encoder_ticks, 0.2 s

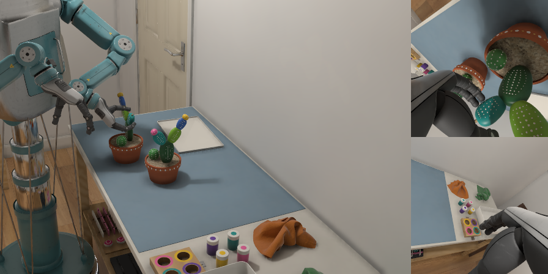R joints 33 51 -14 120 46 -93 31, 464 -326 360, 0 0 -100, 100 0 0, 96, tips 15 -12 123, 21 106 124, 4 106 125. L joints 58 14 -111 106 1 -110 5, 392 125 186, 58 79 -19, -55 55 63, 51, tips 15 -14 124, 23 -80 125, 6 -80 125. Torso joints 466. Base. Camera 1263 -1413 976, -31 84 -44, 93 36 3
2421,2623,1884,3408,2569,989,2404,96,15,-12,123,21,106,124,4,106,125,2707,2207,791,3257,2063,801,2107,51,15,-14,124,23,-80,125,6,-80,125,466,0,0,2048

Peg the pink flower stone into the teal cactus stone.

2421,2623,1884,3408,2569,989,2404,96,15,-12,123,21,106,124,4,106,125,2723,2196,818,3265,2085,793,2089,51,15,-13,124,23,-80,125,6,-80,125,466,0,0,2048
